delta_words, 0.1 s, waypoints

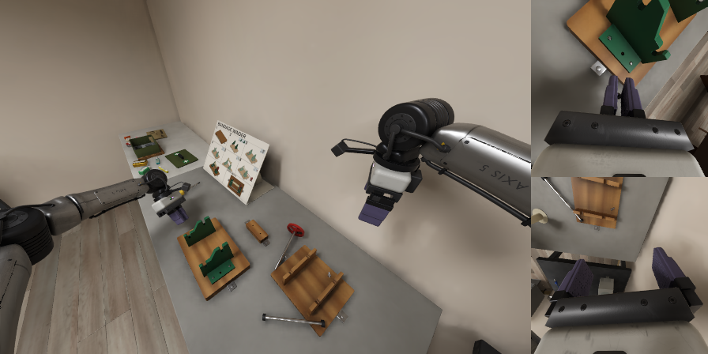R 235 275 278, 0 100 1, 50 -1 87, 94. L -321 535 444, 52 78 -36, -26 -25 -93, 10. Base. Head 29 37. Camera 609, 0 60 80, 100 0 0

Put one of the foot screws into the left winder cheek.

R right 0 L right 15 up 11 near 7 tipnear 3 cw 7 tipright 15 close 1 B500500500
